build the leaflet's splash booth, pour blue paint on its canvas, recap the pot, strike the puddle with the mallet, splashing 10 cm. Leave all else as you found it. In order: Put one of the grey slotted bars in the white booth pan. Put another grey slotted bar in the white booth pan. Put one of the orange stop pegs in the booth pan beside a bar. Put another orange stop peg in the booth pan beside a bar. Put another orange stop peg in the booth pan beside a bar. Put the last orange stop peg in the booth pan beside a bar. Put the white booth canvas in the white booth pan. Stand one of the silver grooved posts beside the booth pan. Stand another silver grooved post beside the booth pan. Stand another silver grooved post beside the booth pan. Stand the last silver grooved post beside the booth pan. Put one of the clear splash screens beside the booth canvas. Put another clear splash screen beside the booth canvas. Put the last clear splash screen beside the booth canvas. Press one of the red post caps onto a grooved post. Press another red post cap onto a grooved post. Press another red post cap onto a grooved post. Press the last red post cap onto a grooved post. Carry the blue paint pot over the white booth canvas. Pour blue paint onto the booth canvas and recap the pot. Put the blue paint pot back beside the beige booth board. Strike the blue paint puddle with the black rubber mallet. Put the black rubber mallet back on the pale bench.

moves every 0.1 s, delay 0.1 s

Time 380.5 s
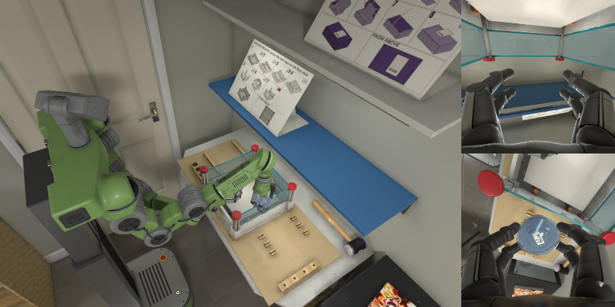C544 R532743429506600499557497582057t520465646i518538646m482536646r482464646e461706400 L500761461572507569430501572079t519548647i518453647m482452646r482548647e386760450

R486487550501510502500i501447476m501448475r501552476e506490527 Le501503500
R484492550501508502500t498537486i501447476m501448475r501552476e503491528
R481501548501506502500i501447476m501448475r501552476e499495525
R478509545502505502500i502447476m502448475r502552476e496502522
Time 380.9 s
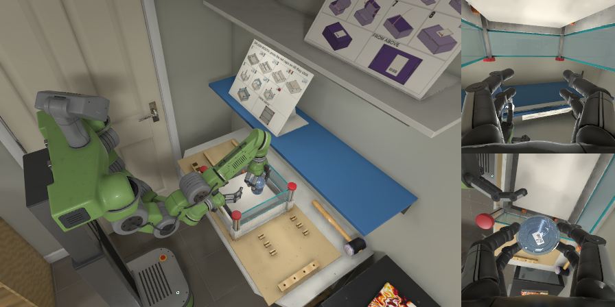C544 R526738450503600498568499574057t520465646i518538646m482536646r482464646e463701411 L500761461572508569430501572079t519548647i518453647m482452646r482548647e386761450

R473522538502503502500i502447476m502448475r502552476
R471529530i502447476m502448475r502552476
R475528522501501501500i502447476m502448475r502552476
R480522515i502447476m502448475r502552476
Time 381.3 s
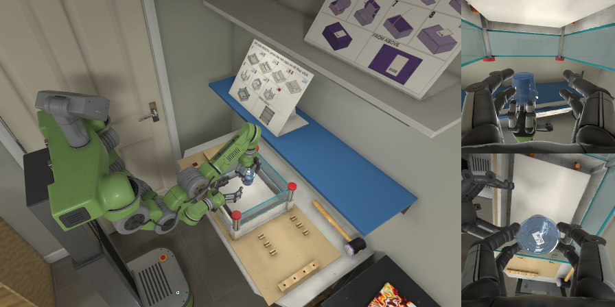C544 R516746467501600500571500570057t519465646i518538646m482536646r482464646e459705418 L500761461572508569430501572079t519548647i518453647m482452646r482548647e386760450

R488512508i502447476m502448475r502552476
Ri502447476m502448475r502552476
Ri502447476m502448475r502552476
Ri502447476m502448475r502552476
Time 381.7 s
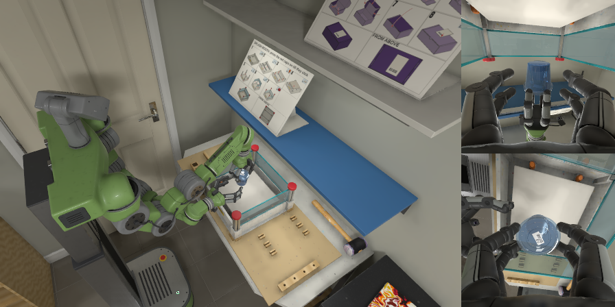C544 R511752471500600500572500570057t519465646i518538646m482536646r482464646e456709420 L500761461572508569430501572079t519548647i518453647m482452646r482548647e386760450

Ri502447476m502448475r502552476 L499499500
Ri502447476m502448475r502552476
Ri502447476m502448475r502552476 L502498503
Ri502447476m502448475r502552476 L508497509501499500500
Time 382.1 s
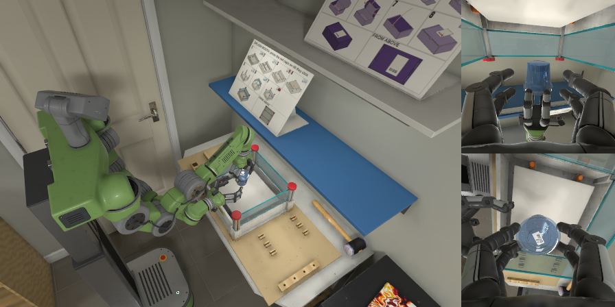C544 R511752471500600500572500570057t519465646i518538646m482536646r482464646e456709420 L500761461572508569430501572079t519548647i518453647m482452646r482548647e386760450

Ri502447476m502448475r502552476 L513497514
Ri502447476m502448475r502552476 L515499515
Ri502447476m502448475r502552476 L515499516
Ri502447476m502448475r502552476 L514500515
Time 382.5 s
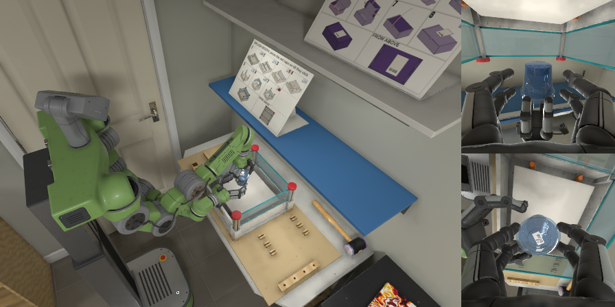C544 R511752471500600500572500570057t519465646i518538646m482536646r482464646e456709420 L506760467571507570430500571079t519548647i518453647m482452646r482548647e389759450

Ri503447476m503448475r503552476 L510500511
Ri503447476m503448475r503552476 L504500505
Ri503447476m503448475r503552476
Ri503447476m503448475r503552476
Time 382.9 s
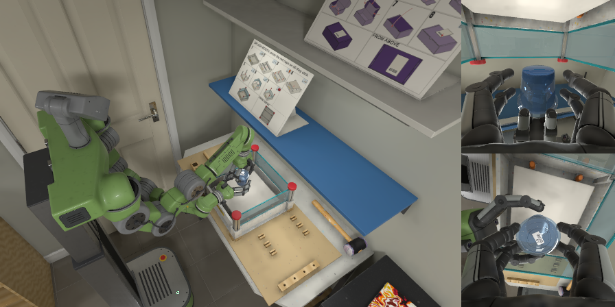C544 R511752471500600500572500570057t519465646i518538646m482536646r482464646e456709420 L510760471571507570430500571079t519548647i518453647m482452646r482548647e393759451

Ri503447476m503448475r503552476 Lt500494500i500505500m500506500r500494500
Ri503447476m503448475r503552476 Lt500489500i500511500m500512500r500489500
Ri503447476m503448475r503552476 Lt500488500i500512500m500512500r500488500
Ri503447476m503448475r503552476 Lt500489500i500512500m500512500r500488500
Ri503447476m503448475r503552476 Lt500488500i500512500m500512500r500488500
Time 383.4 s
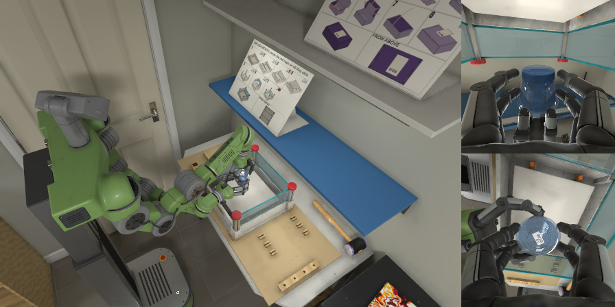C544 R511752471500600500572500570057t519465646i518538646m482536646r482464646e456709420 L510760471571507570430500571058t519537647i518463647m482462646r482538647e392759451

Ri503447476m503448475r503552476 Lt500488500i500512500m500499500r500501500
Ri503447476m503448475r503552476 Lt500499500i500502500m500502500r500498500
Ri503447476m503448475r503552476 Lt500489496i500517495m500518496r500482496
Ri503447476m503448475r503552476 Lt500478492i500532488m500535489r500466489
Ri503447476m503448475r503552476 Lt500470488i500542482m500544483r500456483
Ri503447476m503448475r503552476
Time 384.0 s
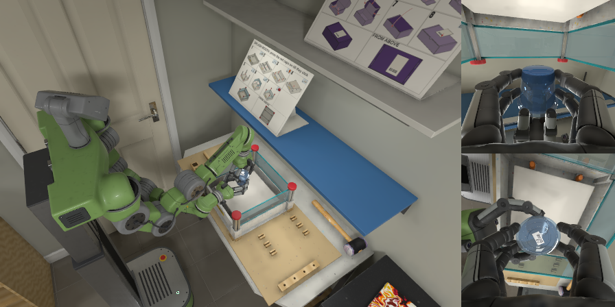C544 R511752471500600500572500570057t519465646i518538646m482536646r482464646e456709420 L510760471571507570430500571046t519531646i518469647m482464646r482536646e393759451

Ri503447476m503448475r503552476 Li500540483r500458484
Ri503447476m503448475r503552476
Ri503447476m503448475r503552476
Ri504447476m503448475r504552476
Ri504447476m504448475r504552476
Ri504447476m504448475r504552476
Ri504447476m504448475r504552476 L499499498
Ri504447476m504448475r504552476
Ri504447476m504448475r504552476
Ri504447476m504448475r504552476
Ri504447476m504448475r504552476
Ri504447476m504448475r504552476
R499496500i504447476m504448475r504552476
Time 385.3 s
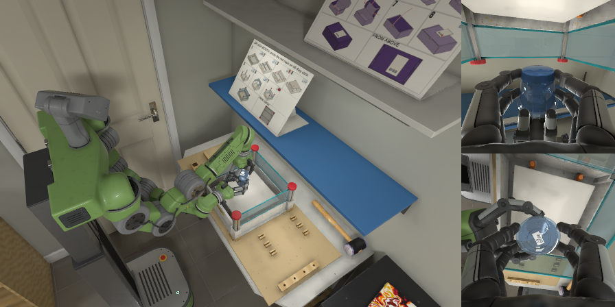C544 R511752471500600500572500569057t519465646i518537646m482536646r482464646e456709420 L510760470571507570430500571045t519530646i518469646m482465646r482535646e393758451

R499493500i504447476m504448475r504552476
R498490501i504447476m504448475r504552476
R498488501i504447476m504448474r504552476
R499484501i504447476m504448474r504552476 Lt500471489i500541482r500457484
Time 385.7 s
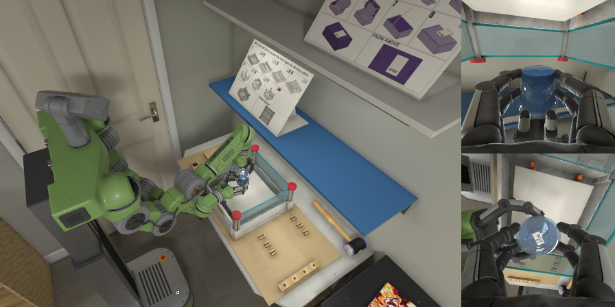C544 R511750471500600500572500570057t519465646i518538646m482536646r482464646e456708420 L510760470571507570430500571045t519530646i518469646m482465646r482535646e393758451

R499486499i504447476m504448474r504552476
R499490499i504447476m504448475r504552476
Ri504447476m504448475r504552476
Ri504447476m504448475r504552476
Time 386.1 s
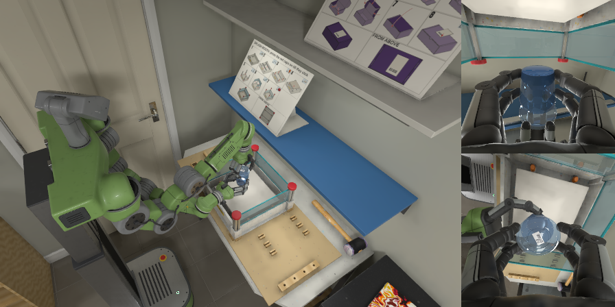C544 R511745471500600500572500570057t519465646i518538646m482536646r482464646e457703420 L510760470571507570430500571045t519530646i518469646m482465646r482535646e393758451

Ri505447476m504448474r505552476
R499499498i505447476m505448474r505552476
R504498489i505447476m505448474r505552476
R511496479i505447476m505448475r505552476 L499499499499500499500
R516495471i505447476m505448474r505552476 L502502497494500497500
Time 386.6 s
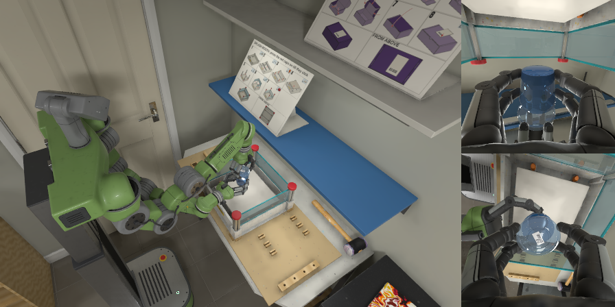C544 R512745469500600500572500570057t519465646i518538646m482536646r482464646e457703419 L510760470571507570430500571045t519530646i518469646m482465646r482535646e393759451

R518494467i505447476m505448474r505552476 L505506494487500495500
R517494468i505447476m505448474r505552476 L506509491481500494500
R514495474i505447476m505448474r505552476 L507510490478500493500
R507497485t498537486i505447476m505448474r505552476 L508512490477501492500
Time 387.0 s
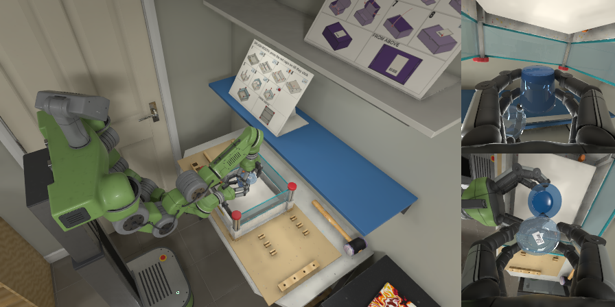C544 R520743456500600501572500570057t519465646i518538646m482536646r482464646e460702413 L512763468572514568430517570045t519530646i518469646m482465646r482535646e394758450

Ri505447476m505448474r505552476 L508511491477501492500
R498499500i505447476m505448474r505552476 L506509493477500493500
Ri505447476m505448474r505552476 L506507494477500493500
Ri505447476m505448474r505552476 L506506495477500492500
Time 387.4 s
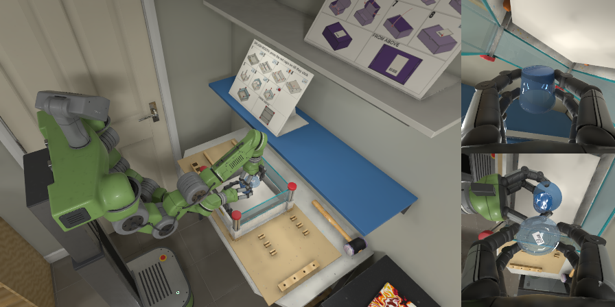C544 R522742452500600501572500570057t519465646i518538646m482536646r482464646e461702411 L516768464574528561434547559045t519530646i518469646m482465646r482535646e396757450

Ri505447476m505448474r505552476 L506506495478500492500
Ri505447476m505448474r505552476e503506502 L505506496478501493500e501499502
Ri505447476m505448474r505552476 L504505498479501493500
Ri505447476m505448474r505552476 L501502501480500493500
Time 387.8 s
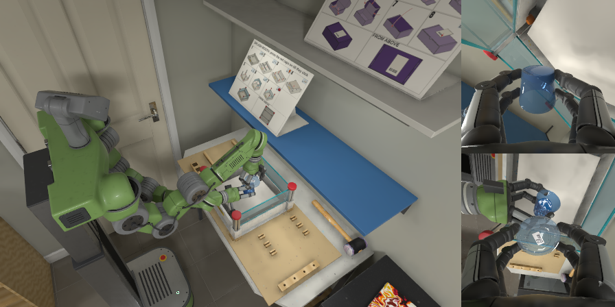C544 R522742453500600500572500570057t519465646i518538646m482536646r482464646e461703411 L519772461578538550441570539045t519530646i518469646m482465646r482535646e397757451

Ri505447476m505448474r505552476 L499501502481500493500
Ri505447476m505448474r505552476 L497501503482501494500
Ri505447476m505448474r505552476 L497500504483501494500
Ri505447476m505448474r505552476 L497500505483500494500
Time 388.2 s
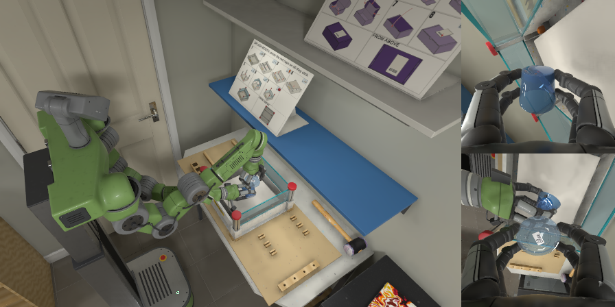C544 R522742453500600500572500570057t519465646i518538646m482536646r482464646e461704411 L520773461582543538449584517045t519530646i518469646m482465646r482535646e394758454

Ri505447476m505448474r505552476 L497500505482500494500
Ri505447476m505448474r505552476 L498499505482500494500
Ri506447476m505448474r506552476 L497499505483500494500
Ri506447476m505448474r506552476 L497498506483500494500
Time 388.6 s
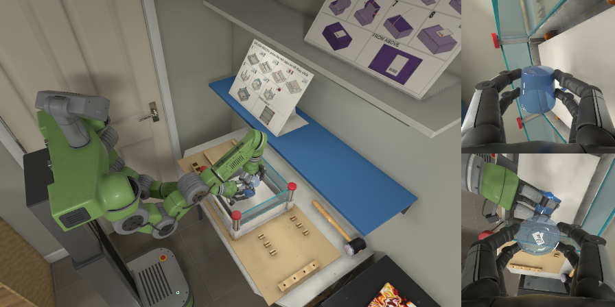C544 R522742453500600500572500570057t519465646i518538646m482536646r482464646e461703411 L519774463586544527456590494045t519530646i518469646m482465646r482535646e390759458

Ri506447476m505448474r506552476 L496499507483500494500
Ri506447476m506448474r506552476 L497497506484500494500
Ri506447476m506448474r506552476 L497498505486500495500
Ri506447476m506448474r506552476 L498498503492500497500
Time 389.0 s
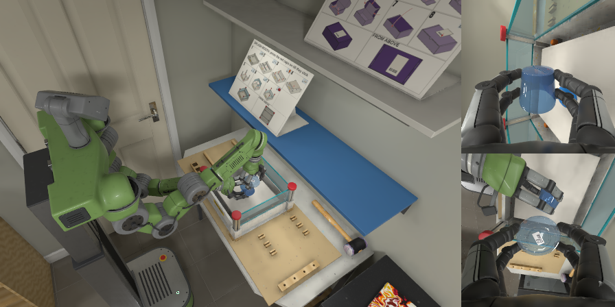C544 R522742453500600500572500570057t519465646i518538646m482536646r482464646e461703411 L519773465590542516464589471045t519530646i518469646m482465646r482535646e386760460

Ri506447476m506448474r506552476
Ri506447476m506448474r506552476
Ri506447476m506448474r506552476
Ri506447476m506448474r506552476
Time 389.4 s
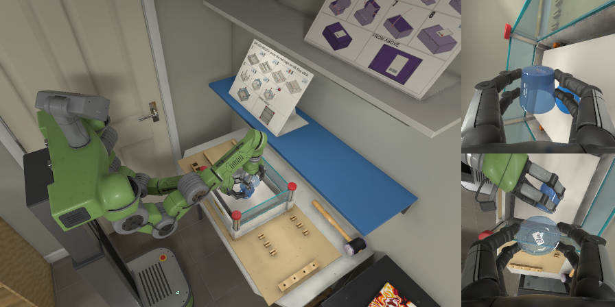C544 R522742453500600500572500570057t519465646i518538646m482536646r482464646e461703411 L518773466591540513466587465045t519530646i518469646m482465646r482535646e385761461

Ri506447476m506448474r506552476
Ri506447476m506448474r506552476
Ri506447476m506448474r506552476
Ri506447476m506448474r506552476
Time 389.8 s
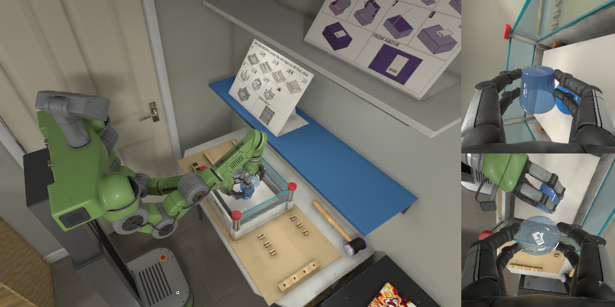C544 R522742453500600500572500570057t519465646i518538646m482536646r482464646e461703411 L518773466591540513466587465045t519530646i518469646m482465646r482535646e385761461

Ri506447476m506448474r506552476
Ri506447476m506448474r506552476
Ri506447476m506448474r506552476
Ri506447476m506448474r506552476
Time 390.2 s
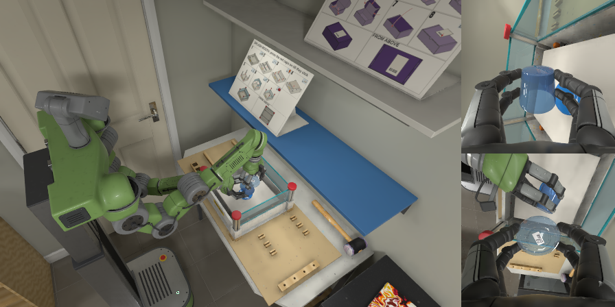C544 R522742453500600500572500570057t519465646i518538646m482536646r482464646e461703411 L518773466591540513466587465045t519530646i518469646m482465646r482535646e385761461

Ri506447476m506448474r506552476
Ri506447476m506448474r506552476 L500500498505500501500
Ri506447476m506448474r506552476 L501500495512500504500
Ri506447476m506448474r506552476 L501501492520500507500
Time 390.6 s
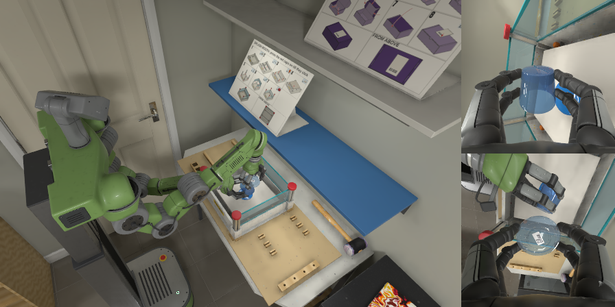C544 R522742453500600500572500570057t519465646i518538646m482536646r482464646e461703411 L518773466590541514466588467045t519530646i518469646m482465646r482535646e386761461

Ri506447476m506448474r506552476 L502501491526500509500
Ri506447476m506448474r506552476 L502500491528500510500
Ri506447476m506448474r506552476 L502498491528500510500
Ri506447476m506448474r506552476 L501497492529500509500
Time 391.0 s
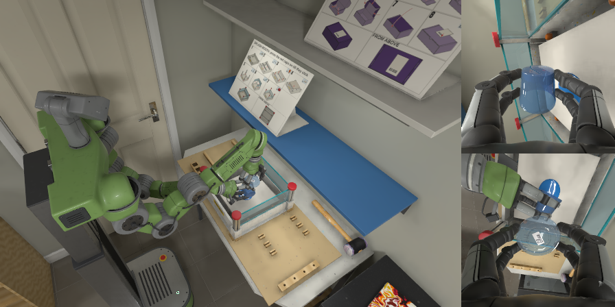C544 R522742453500600500572500570057t519465646i518538646m482536646r482464646e461703411 L520774463585544529455589499045t519530646i518469646m482465646r482535646e391759457

Ri506447476m506448474r506552476 L500497494527500509500
Ri506447476m506448474r506552476 L499497497517500506500
Ri506447476m506448474r506552476 L499498499
Ri506447476m506448474r506552476
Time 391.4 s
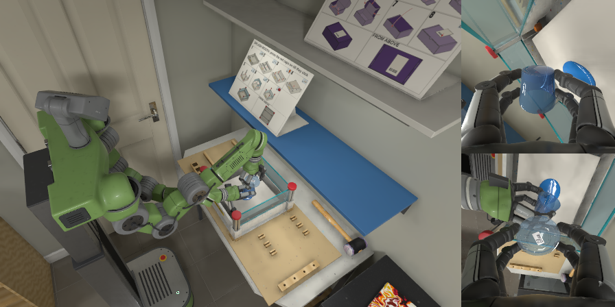C544 R522742453500600500572500570057t519465646i518538646m482536646r482464646e461703411 L520773461580541544444578529045t519530646i518469646m482465646r482535646e395757453

Ri506447476m506448474r506552476
Ri507447476m506448474r507552476
Ri507447476m506448474r507552476
Ri507447476m506448474r507552476
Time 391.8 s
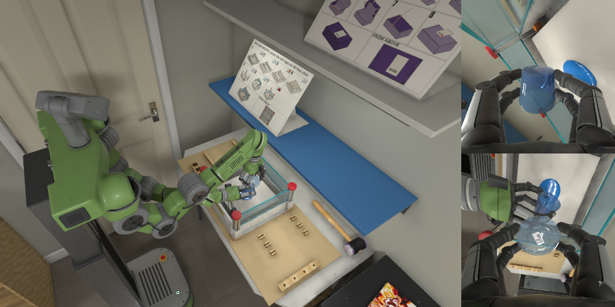C544 R522742453500600500572500570057t519465646i518538646m482536646r482464646e461704411 L520773461580541544444578530045t519530646i518469646m482465646r482535646e396757453

Ri507447476m506448474r507552476 L499500501
Ri507447476m507448474r507552476
Ri507447476m507448474r507552476
Ri507447476m507448474r507552476
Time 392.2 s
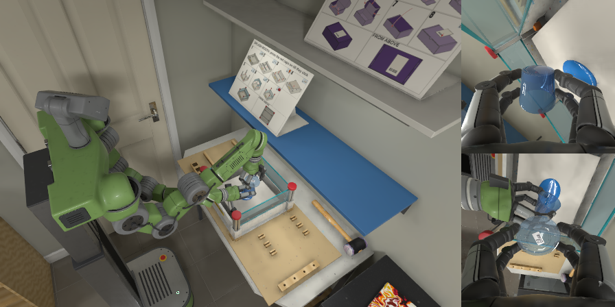C544 R522742453500600500572500570057t519465646i518538646m482536646r482464646e461703411 L520773461580541544444578530045t519530646i518469646m482465646r482535646e396757453

Ri507447476m507448474r507552476
Ri507447476m507448474r507552476
Ri507447476m507448474r507552476
Ri507447476m507448474r507552476
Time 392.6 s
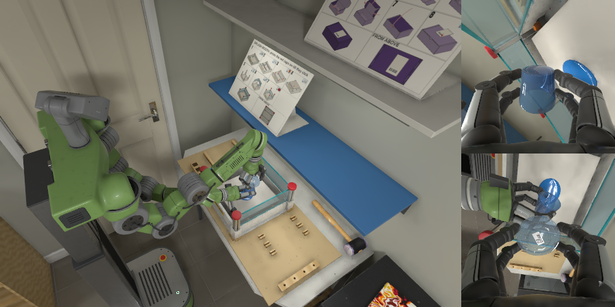C544 R522742453500600500572500570057t519465646i518538646m482536646r482464646e461703411 L520773461580541544444578530045t519530646i518469646m482465646r482535646e396757453

Ri507447476m507448474r507552476 L498498500505500501500
Ri507447476m507448474r507552476 L495495501516500505500
Ri507447476m507448474r507552476 L492493503525500509500
Ri507447476m507448474r507552476 L491491504529500510500
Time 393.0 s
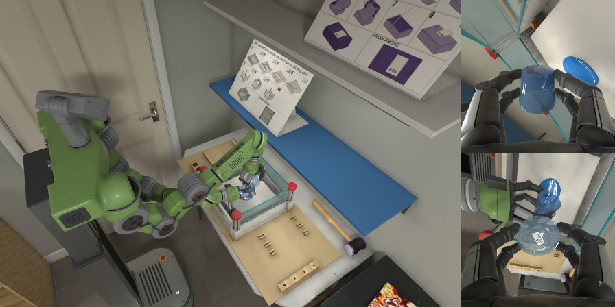C544 R522742453500600500572500570057t519465646i518538646m482536646r482464646e461703411 L519772462579538548442572537045t519530646i518469646m482465646r482535646e396757452

Ri507447476m507448474r507552476 L490490506529500509500
Ri507447476m507448474r507552476 L489488509529499509500
R497500503i507447476m507448474r507552476 L488486511529499510500
R492501511i507447476m507448474r507552476 L488484512529499509500
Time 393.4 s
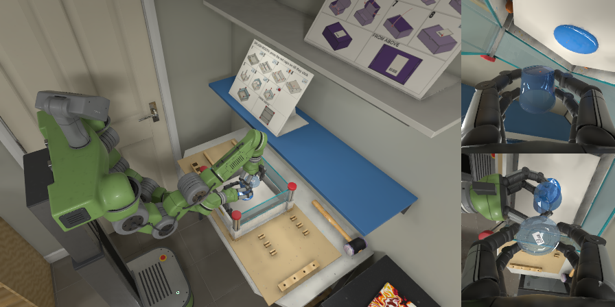C544 R522742453500600500572500570057t519465646i518538646m482536646r482464646e461703411 L515768465574526562433541562045t519530646i518469646m482465646r482535646e396757450

R487501519i507447476m507448474r507552476 L488485512527500508500
R483502526i507447476m507448474r507552476 L490488510522500507500
R481503530i507447476m507448474r507552476 L492491507515499505500
R481504530i507447476m507448474r507552476 L496496503507499502500
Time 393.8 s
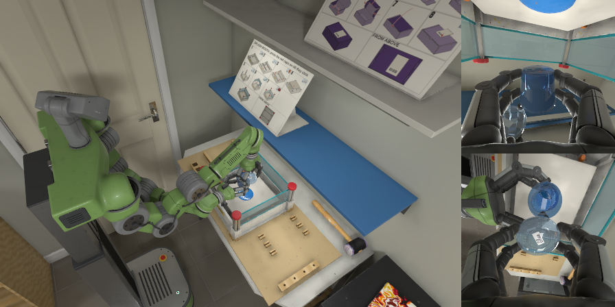C544 R518743460500600500572500570057t519465646i518538646m482536646r482464646e459703414 L511761469572510569430506571045t519530646i518469646m482465646r482535646e393758451

R484504525i507447476m507448474r507552476 L498499501
R489507516i507447476m507448474r507552476
R494509507i507447476m507448474r507552476
R497506502i507447476m507448474r507552476
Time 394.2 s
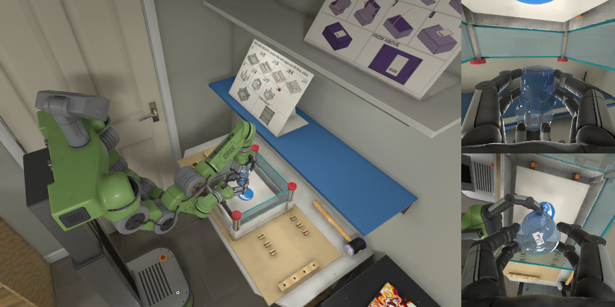C544 R512746470500600500572500570057t519465646i518538646m482536646r482464646e457704420 L510760471571507570430500571045t519530646i518469646m482465646r482535646e393758451

R498501500501500500500i507447476m507448474r507552476
Ri507447476m507448473r507552476
Ri507447476m507448473r507552476
Ri508447476m507448473r508552476
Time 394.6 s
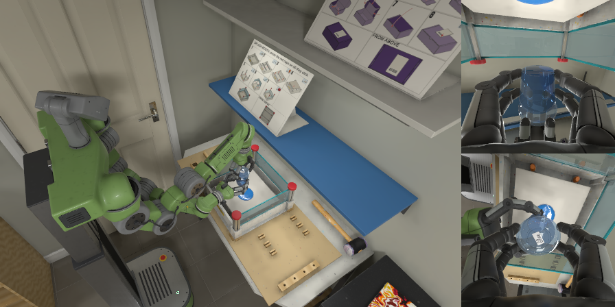C544 R511747471500600501572500570057t519465646i518538646m482536646r482464646e456705420 L510760470571507570430500571045t519530646i518469646m482465646r482535646e393758451

Ri508447476m507448474r508552476
Ri508447476m507448474r508552476
Ri508447476m507448474r508552476
Ri508447476m507448474r508552476
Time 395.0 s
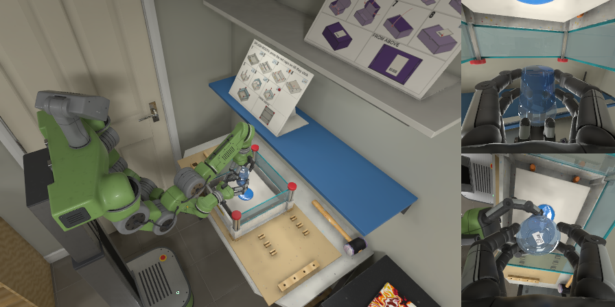C544 R511747471500600501572500570057t519465646i518538646m482536646r482464646e457705420 L510760470571507570430500571045t519530646i518469646m482465646r482535646e393758451

Ri508447476m507448474r508552476
R499504499i508447476m508448474r508552476
R499508499i508447476m508448474r508552476
R499510499i508447476m508448474r508552476
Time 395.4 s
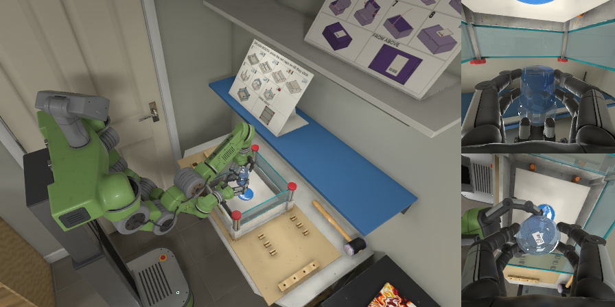C544 R511748471500600501572500570057t519465646i518538646m482536646r482464646e457706420 L510760470571507570430500571045t519530646i518469646m482465646r482535646e393758451

R499509499i508447476m508448474r508552476
R499509499i508447476m508448473r508552476
R499509500i508447476m508448474r508552476
R498510500i508447476m508448474r508552476
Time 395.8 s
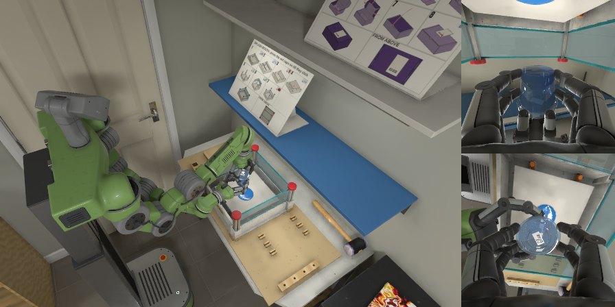C544 R511752471500600501572500570057t519464646i518538646m482536646r482464646e456709419 L510761470571507570430500571045t519530646i518469646m482464646r482535646e393758451

R498511499i508447476m508448474r508552476e501512501 Le501498500
Ri508447476m508448474r508552476
R499505499i508447476m508448474r508552476
R499499499i508447476m508448474r508552476
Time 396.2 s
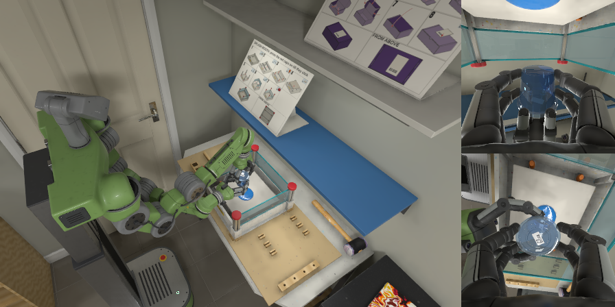C544 R511754471500600501572499570057t519464646i518537646m482536646r482464646e456711419 L510762471571507570430499571045t519530646i518469646m482464646r482535646e393758451

R499494499i508447476m508448474r508552476
R498495499i508447476m508448474r508552476
Ri508447476m508448474r508552476
Ri508447476m508448474r508552476
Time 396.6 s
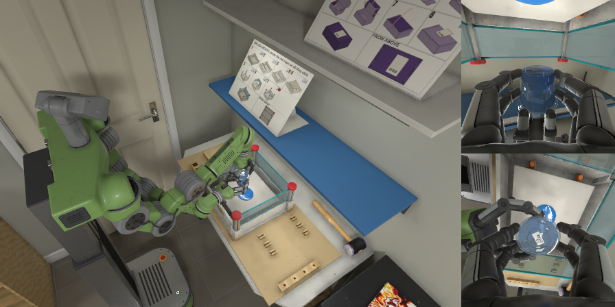C544 R511752471500600501572500570057t519464646i518537646m482536646r482464646e456709419 L510760470571507570430500571045t519530646i518469646m482465646r482535646e393758451

Ri508447476m508448474r508552476
Ri508447476m508448474r508552476 Lt500479494i500531490m500532491r500469491
Ri508447476m508448474r508552476 Lt500494499i500510499m500510499r500490499
Ri508447476m508448474r508552476 Lt500501500i500499500m500499500r500501500
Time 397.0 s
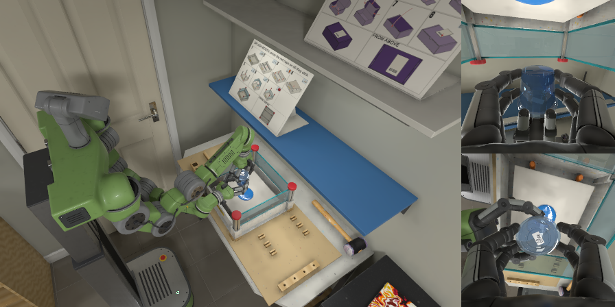C544 R511752471500600501572500570057t519464646i518537646m482536646r482464646e456710419 L510761470571507570430500571045t519530646i518469646m482464646r482535646e393758451

Ri508447476m508448474r508552476 Lt500501500i500499500m500499500r500501500
Ri508447476m508448474r508552476 Lt500501500i500499500m500499500r500501500
R499499500i508447476m508448474r508552476 Lt500502500i500499500m500499500r500502500
Ri508447476m508448474r508552476 Lt500508500i500493500m500495500r500506500
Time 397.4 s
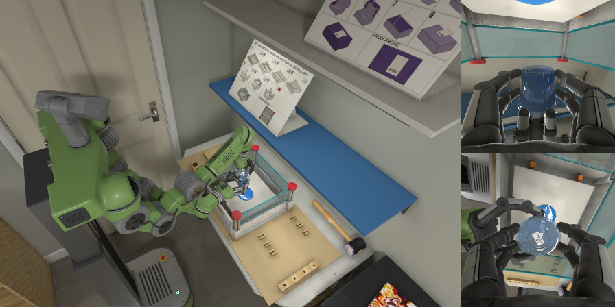C544 R511752471500600501572500570057t519464646i518537646m482536646r482464646e456710419 L510760470571507570430500571050t519532647i518466647m482462647r482538647e393758451

Ri508447476m508448474r508552476 Lt500513500i500487500m500488500r500511500
Ri508447476m508448474r508552476 Lt500510500i500489500m500491500r500508500
Ri508447476m508448474r508552476 Li500494500m500496500r500503500
Ri508447476m508448474r508552476 L497499497m500502500r500499500
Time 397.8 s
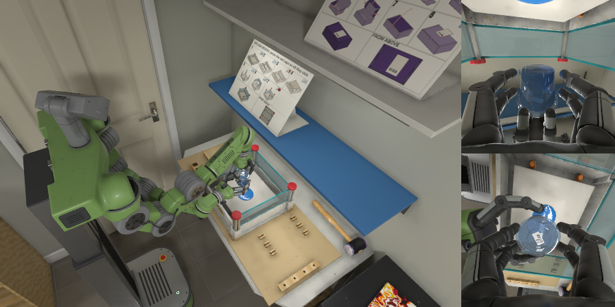C544 R511752471500600501572500570057t519464646i518537646m482536646r482464646e457710419 L510760470571507570430500571071t519544647i518456647m482453647r482546647e393758451

Ri508447476m508448474r508552476 L488499489
Ri508447476m508448474r508552476 L479498480
Ri509447476m508448474r508552476 L473497476500502502500
R500498497i509447476m508448474r508552476 L472497479499504505500
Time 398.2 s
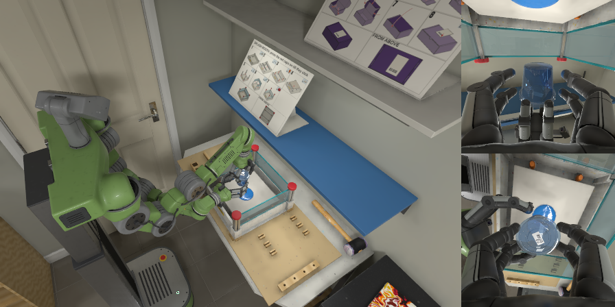C544 R511752471500600501572500570057t519464646i518537646m482536646r482464646e456710419 L506760466571507570430500571074t519545647i518455647m482454647r482546647e390759451

R505493488500499499500i509447476m508448474r508552476 L477498495497508512500
R511487477500498498500i509447476m508448474r508552476 L483499511495511518500
R518482467501497498500i509447476m508448474r508552476 L486499521494513520500
R522480460501497497500i509447476m508448474r509552476 L487499523494513520500
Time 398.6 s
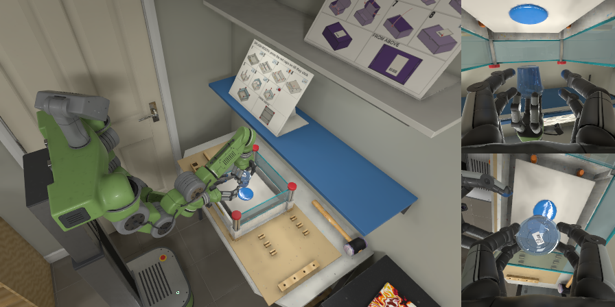C544 R514749466501600501571499571057t519464646i518537646m482536646r482464646e457709417 L497760463576522561439492579074t519545647i518455647m482455647r482545647e379759454

R523482455501499496500i509447476m508448474r509552476e506501479 L488498525494512519500
R522485454502500495500i509447476m508448474r509552476 L487497527495512520500
R521491453502501494500i509447476m508448474r509552476e503502487 L486495529494512521500e504494508
R520498452501501493500i509447476m508448473r509552476e499510476 L485494532493511521500
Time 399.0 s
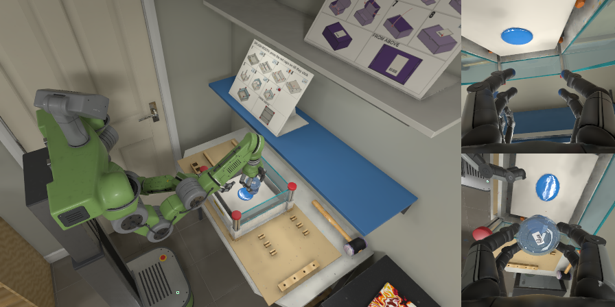C544 R524742448507600504569492572057t519464646i518537646m482536646r482464646e459709407 L491760474576549544458484589074t519545647i518455647m482455647r482545647e372754460

R519507452501499494500i509447476m508448473r509552476e499512476 L485490534493510521500e509492505
R516514453500496497500i509447476m508448474r509552476 L484487537493509522500
R511525456498493501500i509447476m508448474r509552476 L483485540493508523500
R508531460497491503500i509447476m508448473r509552476 L481483545493507522500
